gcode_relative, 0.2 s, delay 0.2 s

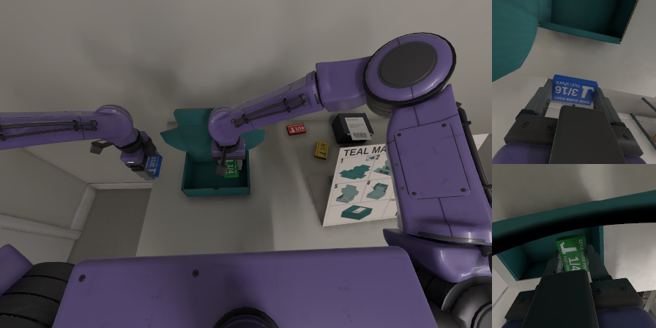R 424 36 110, 0 0 -100, 0 -100 0, 47. L 424 299 125, 0 0 -100, -100 0 0, 77. Base. Head -2 61. Camera 115 -2 676, 48 -2 -88, -4 -100 0

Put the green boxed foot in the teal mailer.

T1 G91 G1 X0.6 Y0.0 Z-27.8 A0.0 B0.0 C0.0 S43.1
T2 G91 G1 X0.0 Y0.0 Z0.0 A0.0 B0.0 C0.0 S73.3
